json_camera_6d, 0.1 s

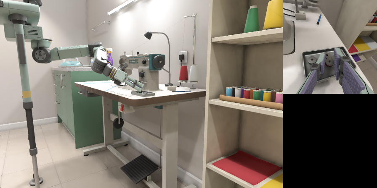R -11 -36 1044, 87 48 13, 19 -8 -98, 19. Base. Camera 923, -1 -99 -15
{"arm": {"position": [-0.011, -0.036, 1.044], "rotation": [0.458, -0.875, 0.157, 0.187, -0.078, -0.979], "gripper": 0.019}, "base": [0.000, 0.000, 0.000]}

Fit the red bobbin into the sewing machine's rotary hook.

{"arm": {"position": [-0.012, -0.044, 1.043], "rotation": [0.458, -0.875, 0.158, 0.188, -0.078, -0.979], "gripper": 0.014}, "base": [0.000, 0.000, 0.000]}
